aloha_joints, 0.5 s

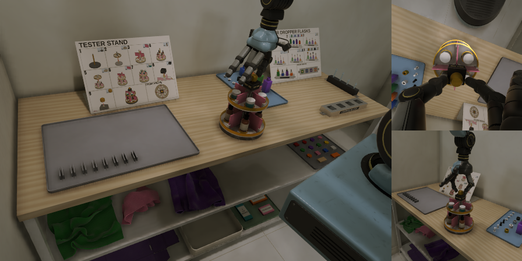R joints 33 29 15 109 -8 42 -108, 642 -205 257, 2 3 -100, -9 100 3, 38, tips 0 -32 175, 30 123 159, 0 30 178, -30 124 157. Torso joints 583. Camera 40 601 684, 60 -53 -60, -60 -79 10
[0.569, 0.501, 0.270, 1.911, -0.140, 0.742, -1.893, 0.25, 0.000, -0.032, 0.175, 0.030, 0.123, 0.159, 0.000, 0.030, 0.178, -0.030, 0.124, 0.157, 0.583]

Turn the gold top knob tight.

[0.724, 0.551, 0.481, 1.882, -0.307, 0.813, -2.614, 0.25, 0.000, -0.032, 0.175, 0.030, 0.125, 0.157, 0.000, 0.029, 0.178, -0.030, 0.125, 0.158, 0.583]
